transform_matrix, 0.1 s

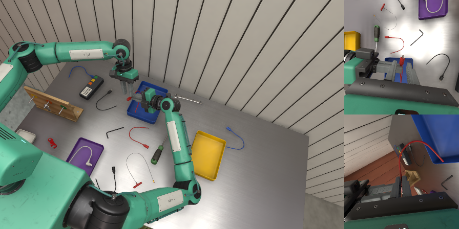R 596 -70 1022, 7 91 -41, -32 -37 -87, 5. L 583 -49 1059, -34 -28 -90, 9 94 -33, 25. Base. Camera 54 -354 2016, 47 7 -88, 38 -92 13
right matrix: 0.946 -0.317 0.073 0.596 -0.195 -0.370 0.908 -0.070 -0.260 -0.873 -0.412 1.022; gripper: 0.005
left matrix: -0.938 0.089 -0.336 0.583 0.191 0.940 -0.283 -0.049 0.291 -0.329 -0.898 1.059; gripper: 0.025
base: 0.000 0.000 0.000

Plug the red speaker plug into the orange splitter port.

right matrix: 0.946 -0.317 0.073 0.596 -0.194 -0.370 0.908 -0.070 -0.260 -0.873 -0.412 1.022; gripper: 0.000
left matrix: -0.932 0.083 -0.353 0.580 0.191 0.940 -0.284 -0.054 0.308 -0.332 -0.892 1.043
